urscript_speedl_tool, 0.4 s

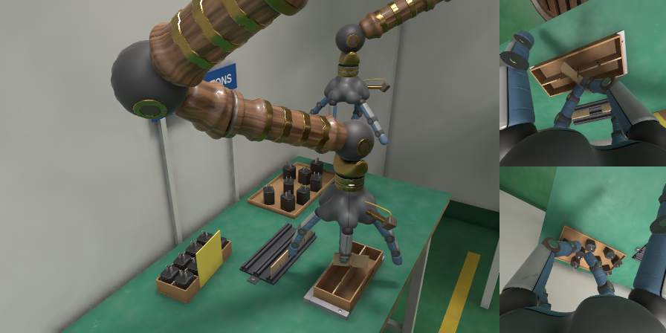R 273 489 1189, 0 100 0, -80 0 -60, 15, tips 0 -17 178, 146 0 157, 0 17 179, -146 0 157. L 190 606 747, 0 100 0, -18 0 -98, 0, tips 0 9 178, 116 0 177, 0 -7 178, -115 0 177. Camera 682, -2 45 89, 100 4 0

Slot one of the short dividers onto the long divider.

speedl(in_tool([0.000, 0.000, 0.000, 0.00, 0.00, 0.00]), a=5) # right
rq_move(235) # right
set_thumb([0.000, 0.000, 0.000]) # right
set_index([0.000, 0.000, 0.000]) # right
set_middle([0.000, 0.000, 0.000]) # right
set_ring([0.000, 0.000, 0.000]) # right
speedl(in_tool([0.001, 0.001, 0.017, 0.00, 0.00, 0.00]), a=5) # left
rq_move(254) # left
set_thumb([0.000, 0.000, 0.000]) # left
set_index([0.000, 0.000, 0.000]) # left
set_middle([0.000, 0.000, 0.000]) # left
set_ring([0.000, 0.000, 0.000]) # left
